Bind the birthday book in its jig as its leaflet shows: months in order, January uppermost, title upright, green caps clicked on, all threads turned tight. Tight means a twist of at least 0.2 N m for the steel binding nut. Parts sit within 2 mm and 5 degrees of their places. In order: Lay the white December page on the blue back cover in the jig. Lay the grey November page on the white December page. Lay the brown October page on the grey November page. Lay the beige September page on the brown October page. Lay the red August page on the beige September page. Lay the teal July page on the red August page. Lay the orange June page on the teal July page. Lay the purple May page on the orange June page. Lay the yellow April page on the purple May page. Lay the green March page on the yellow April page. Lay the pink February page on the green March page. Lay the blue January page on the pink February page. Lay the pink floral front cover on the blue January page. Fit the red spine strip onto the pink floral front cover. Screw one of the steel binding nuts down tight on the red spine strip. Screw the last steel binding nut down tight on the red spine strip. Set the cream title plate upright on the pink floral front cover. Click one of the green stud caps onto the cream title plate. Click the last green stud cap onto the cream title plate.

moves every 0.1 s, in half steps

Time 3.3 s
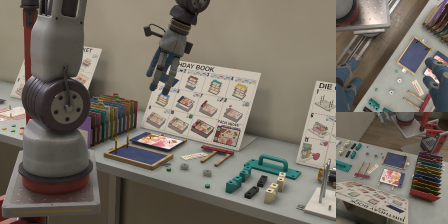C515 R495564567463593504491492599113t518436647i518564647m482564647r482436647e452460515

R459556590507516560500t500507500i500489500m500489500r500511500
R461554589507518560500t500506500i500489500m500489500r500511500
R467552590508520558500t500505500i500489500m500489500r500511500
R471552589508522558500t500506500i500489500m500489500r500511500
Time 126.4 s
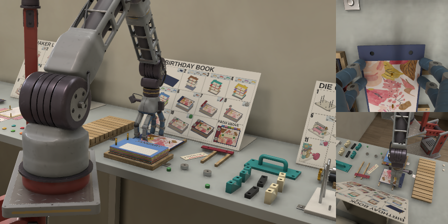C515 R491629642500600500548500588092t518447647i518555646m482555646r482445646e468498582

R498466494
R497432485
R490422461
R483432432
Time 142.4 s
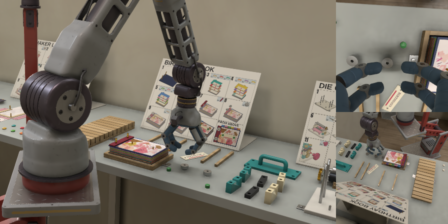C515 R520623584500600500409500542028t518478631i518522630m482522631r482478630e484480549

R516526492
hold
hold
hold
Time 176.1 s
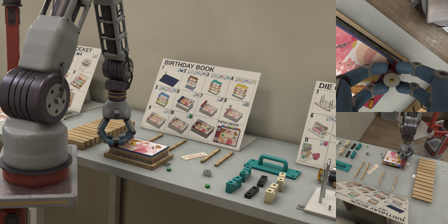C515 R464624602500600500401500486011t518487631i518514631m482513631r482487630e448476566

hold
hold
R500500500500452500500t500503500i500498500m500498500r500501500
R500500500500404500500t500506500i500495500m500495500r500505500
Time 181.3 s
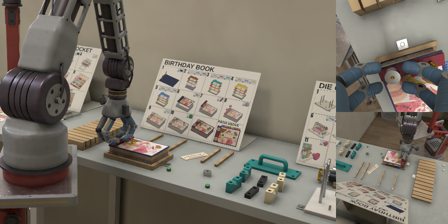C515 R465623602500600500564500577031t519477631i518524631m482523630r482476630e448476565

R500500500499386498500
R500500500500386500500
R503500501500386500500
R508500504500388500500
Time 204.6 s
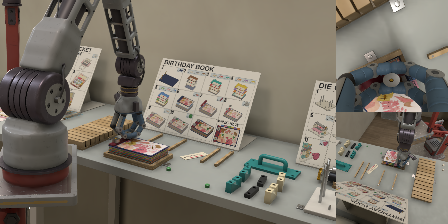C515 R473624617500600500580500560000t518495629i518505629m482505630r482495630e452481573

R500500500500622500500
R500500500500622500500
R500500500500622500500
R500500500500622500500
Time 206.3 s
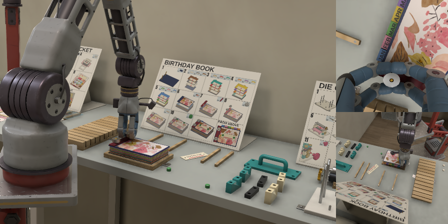C515 R473624617500600500491500400000t519494630i518504630m482505630r482495630e452481573

R500500500500402500500t500493501i500509501m500508501r500492501
R500500500500382500500m500507501
R500500500500378500500i500504501
R500500500500378500500
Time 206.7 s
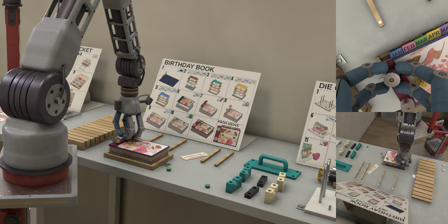C515 R473624617500600500558500419010t519487630i518513630m482513631r482487631e452481573

R500500500500380500500
R500500500500380500500
R500500500500378500500
R500500500500378500500
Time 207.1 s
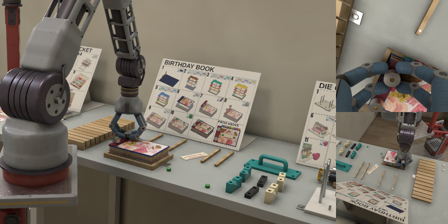C515 R473624617500600500600500505011t519487630i518513631m482514631r482487631e452481573

R500500500502378499500
R500500500502378499500
R500500500499378498500
R500500500499378498500
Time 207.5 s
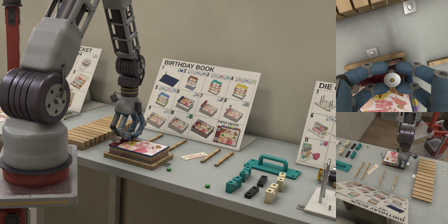C515 R473624617500600500558500581011t519487630i518513631m482514631r482487631e452481573

R500500500500378500500
R500500500500380500500
R500500500500380500500
R500500500499378498500
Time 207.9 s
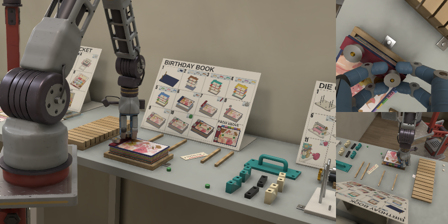C515 R473624617500600500474500597011t519487630i518513631m482514631r482487631e452481573

R500500500499378498500
R500500500500378500500
R500500500500378500500
R500500500500378500500
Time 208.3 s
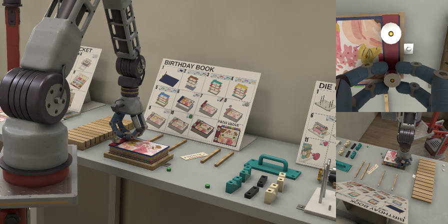C515 R473624617500600500413500550011t519487630i518513631m482514631r482487631e452481573

R500500500499386498500
R500500500499428498500
R498500501500472500500
hold
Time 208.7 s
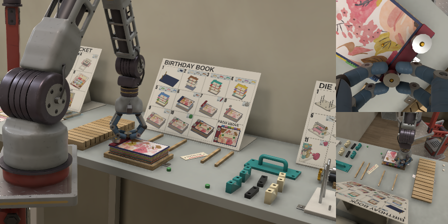C515 R473624617500600500401500486011t519487630i518513631m482514631r482487631e452481573

hold
R500500500500452500500t500503500i500498500m500498500r500502500
R500500500500404500500t500506500i500495500m500495500r500505500
R500500500500386500500
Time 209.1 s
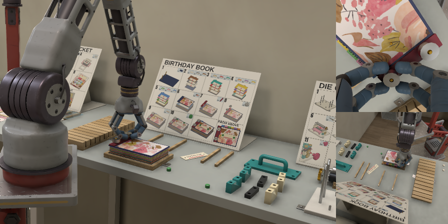C515 R473624617500600500411500454007t519489630i518512631m482512631r482488631e452481573

R500500500500404500500t500504500i500495500m500495500r500505500
R500500500500484500500t500503500i500495500m500495500r500505500
R500500500500570500500t500499500i500499500m500499500r500501500
R500500500500614500500t500506495i500489493m500490493r500511493
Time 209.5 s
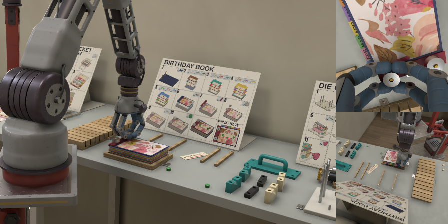C515 R473624617500600500419500441000t519493631i518507631m482507631r482493631e452481573

R500500500500622500500t500512491i500482487m500482487r500518487
R500500500500622500500t500516488i500477481m500476481r500523481
R500500500500622500500t499517488i500476480m500475480r500524480
R500500500500622500500t499517487i500475479m500476480r500524480
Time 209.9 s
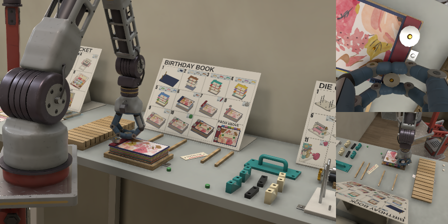C515 R473624617500600500401500515000t519494629i518506629m482505629r482496629e452481573

R502500499500622500500i500474479m500475479r500524479
R500500500501622502500
R500500500501622502500t501517487r500524478
R500500500500624500500
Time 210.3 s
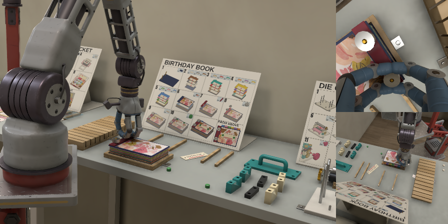C515 R473624617500600500450500586000t518495629i518505629m482504630r482496630e452481573

R500500500500622500500t500517487r500525478
R500500500501622502500
R499500498501622502500
R500500500500622500500i500474479
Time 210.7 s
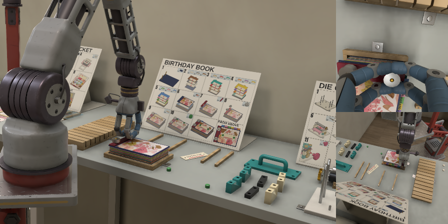C515 R473624617500600500546500589000t518495629i518505629m482505630r482496630e452481573

R500500500500622500500
R500500500501622502500
R500500500501624502500m500474478
R500500500501624502500
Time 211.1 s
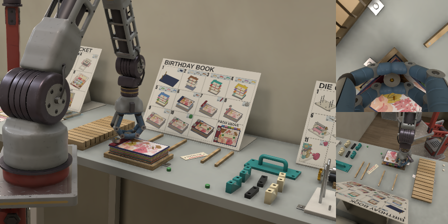C515 R473624617500600500598500519000t518495629i518505629m482505630r482496630e452481573

R500500500500622500500
R500500500500622500500r500525477
R500502500500622500500t500518486i500474478
R500500500501622502500
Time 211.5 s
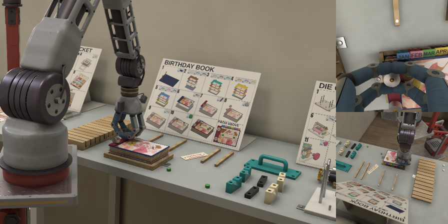C515 R473624617500600500583500444000t518495629i518505630m482505630r482496630e452481573

R500500500500622500500
R500500500500622500500
R500500500500614500500m500474477
R500500500500574500500
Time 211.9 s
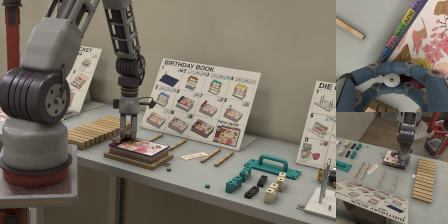C515 R473624617500600500509500400000t518495629i518505630m482504630r482496630e452481573

hold
R500500500500504500500t500516488i500475480m500476479r500524479
Rt500513491i500480486m500480485r500519485
R500500500500498500500i500481486m500481485
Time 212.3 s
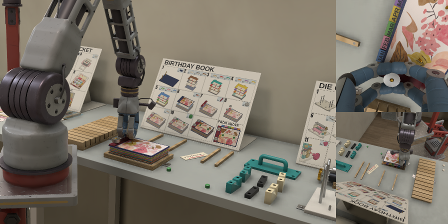C515 R473624617500600500487500401000t518495630i518505630m482504630r482496630e452481573

R500500500500492500500t500508494i500487491m500487490r500513490
R500500500500478500500t500499498i500499497m500499496r500500496
R500502500500440500500t500492501i500508501m500508500r500491500
R500502500500402500500i500509501m500510500r500490500
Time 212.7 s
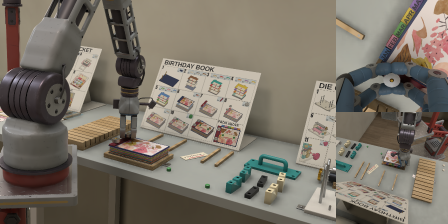C515 R473624617500600500508500400000t518494629i518505628m482504629r482495629e452482573

R500500500500382500500t500493502i500509502
R500498500502378499500m500505501
R500500500502378499500
R500500500500378500500
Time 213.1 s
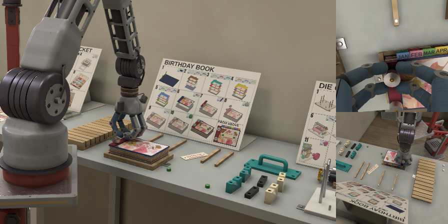C515 R473624617500600500582500442011t518487631i518514630m482513630r482486630e452481573

R500500500499378498500
R500500500500380500500
R500500500500380500500i500499500
R500500500500378500500
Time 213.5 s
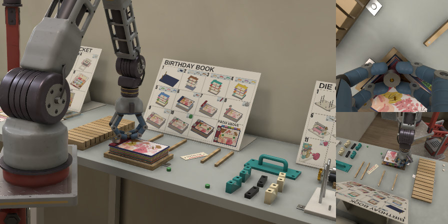C515 R473624617500600500593500538011t518486631i518514630m482514630r482486630e452482573

R500500500500378500500
R500500500500378500500
R500500500500378500500
R500500500499378498500
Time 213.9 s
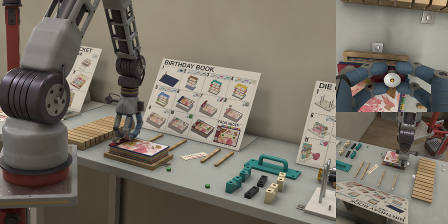C515 R473624617500600500529500596011t518486631i518513630m482514630r482486630e452482573

R500500500499378498500
R500500500500378500500
R500500500500380500500
R500500500500380500500
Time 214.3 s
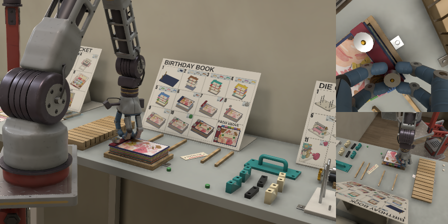C515 R473624617500600500444500583011t518486631i518513630m482514630r482486630e452482573

R500500500500378500500
R500500500500378500500
R500500500500378500500
R500500500500386500500
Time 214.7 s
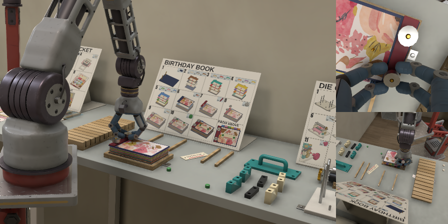C515 R473624617500600500400500508011t518486631i518513630m482514630r482486630e452482573

R500500500500428500500
hold
R500500500502496499500
hold
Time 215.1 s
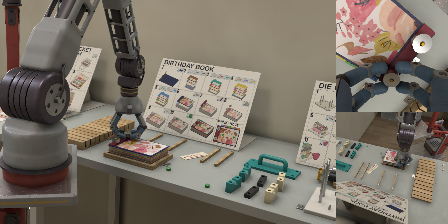C515 R473624617500600500401500487011t518486631i518513630m482514630r482486630e452481573

R500500500500500500500
hold
R500500500500492500500t500502500i500498500m500499500r500501500
R500500500500450500500t500505500i500495500m500495500r500505500
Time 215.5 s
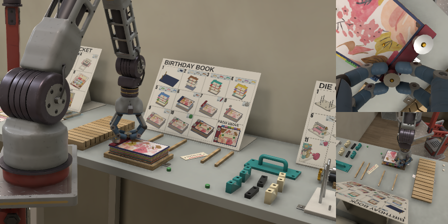C515 R473624617500600500402500480009t518487631i518512630m482513630r482487630e452481573

R500500500499408498500
R500500500499390498500t500504500i500495500m500495500r500505500
R500500500500404500500t500504500i500495500m500495500r500505500
R500500500500484500500i500495500m500495500r500505500
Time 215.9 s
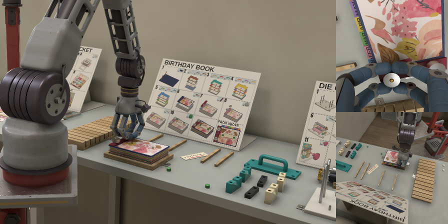C515 R473624617500600500434500425000t518492631i518507631m482508630r482492630e452482573

R500500500500570500500t500501500i500499500m500498500r500502500
R500500500500612500500t500507495i500488493m500489493r500511493
R500500500500622500500t500514489i500479484m500479484r500521484
R500500500500622500500t500519484i500473476m500473476r500527476
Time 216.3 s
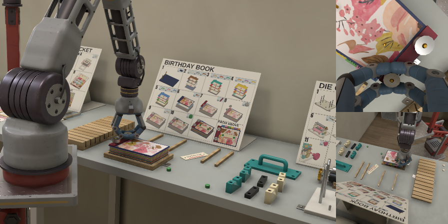C515 R473624617500600500400500493000t518494630i518504630m482506630r482495629e452482573

R500500500501622502500r500525478
R500498500501622502500t501518486i500475478m500474478r500525479
R500498500500624500500
R500498500500624500500
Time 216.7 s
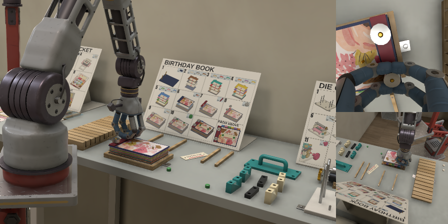C515 R473624617500600500432500574000t519495630i518504630m482506630r482495629e452482573

R500500500500622500500
R500500500501622502500
R500500500501622502500
R500500500500622500500
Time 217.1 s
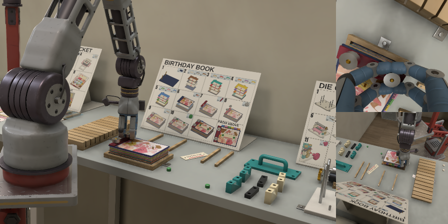C515 R473624617500600500515500599000t519495630i518504630m482506630r482495629e452482573

R500500500500622500500
R500500500500622500500
R500500500501622502500
R500500500501622502500
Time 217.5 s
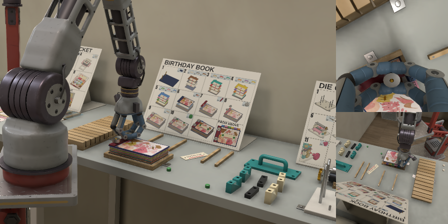C515 R473625617500600500580500560000t519495630i518504630m482506630r482495629e452482573

R500498500500622500500
R500500500500622500500
R500500500500622500500
R500500500500624500500
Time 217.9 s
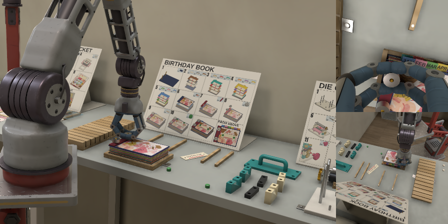C515 R473625617500600500593500464000t519495630i518504630m482506630r482495629e452482573

R500500500500624500500
R500500500501622502500
R500500500501622502500
R500500500500622500500
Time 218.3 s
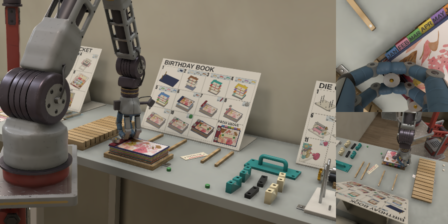C515 R473625617500600500530500405000t519495630i518504630m482506630r482495629e453482573

R500500500500614500500
R500500500500572500500
R500500500500528500500
Rt499516487i500476480m500475480r500524481
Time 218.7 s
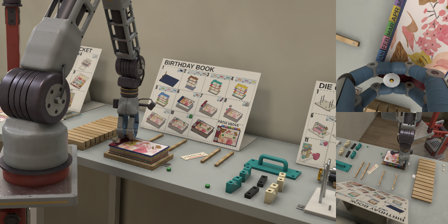C515 R473625617500600500487500401000t519495630i518504630m482506630r482495629e452482573

Rt499513491i500480486m500480486r500519486
R500500500500498500500t499512491i500481486m500481486r500518487
R500500500500492500500t500508494i500487491m500486491r500512491
R500500500500478500500t500499498i500499497m500498497r500501497
